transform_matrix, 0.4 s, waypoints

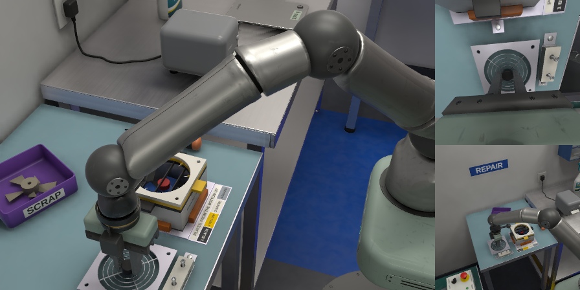R 521 403 827, 0 0 -100, -100 0 0, 23. Base. Camera 191 894 1586, 24 -72 -65, -95 -32 0
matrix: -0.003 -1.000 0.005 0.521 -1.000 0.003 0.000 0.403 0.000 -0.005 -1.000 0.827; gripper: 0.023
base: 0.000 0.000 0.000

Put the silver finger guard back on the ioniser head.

matrix: -0.011 -1.000 0.005 0.521 -1.000 0.011 -0.001 0.397 0.001 -0.005 -1.000 0.893; gripper: 0.000
